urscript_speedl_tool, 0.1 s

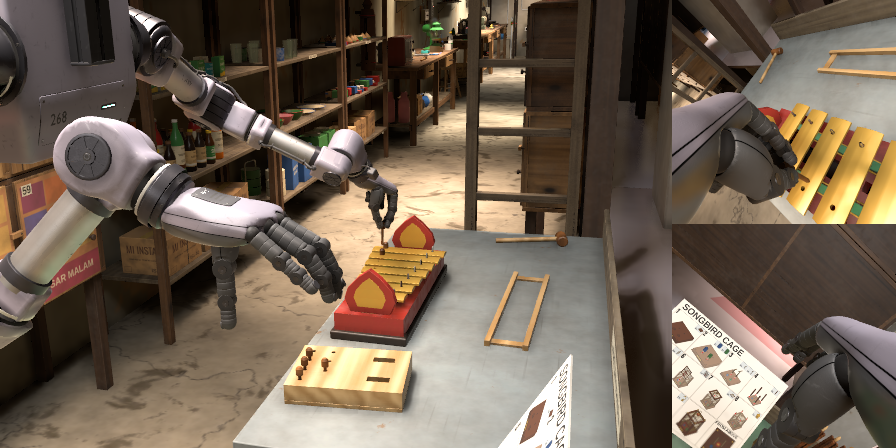R -64 289 711, 34 93 -10, 92 -36 -16, 96, tips 15 -12 123, 26 105 124, 5 106 125, -16 106 122, -40 102 103. L 99 536 1796, 0 100 -1, -75 -1 -66, 4, tips 14 -37 124, 21 -54 125, 5 -58 125, -12 -43 56, -28 -40 51. Base. Camera 728, -1 29 96, 100 3 0

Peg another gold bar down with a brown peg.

speedl(in_tool([0.000, 0.000, 0.000, 0.00, 0.00, 0.00]), a=5) # right
rq_move(0) # right
set_thumb([0.000, 0.000, 0.000]) # right
set_index([0.000, 0.000, 0.000]) # right
set_middle([0.000, 0.000, 0.000]) # right
set_ring([0.000, 0.000, 0.000]) # right
set_little([0.000, 0.000, 0.000]) # right
speedl(in_tool([-0.076, -0.031, 0.104, 0.02, 0.03, -0.05]), a=5) # left
rq_move(255) # left
set_thumb([0.000, 0.000, 0.000]) # left
set_index([0.000, 0.000, 0.000]) # left
set_middle([0.000, 0.000, 0.000]) # left
set_ring([0.000, 0.000, 0.000]) # left
set_little([0.000, 0.000, 0.000]) # left
set_base([0.000, 0.000, 0.00])
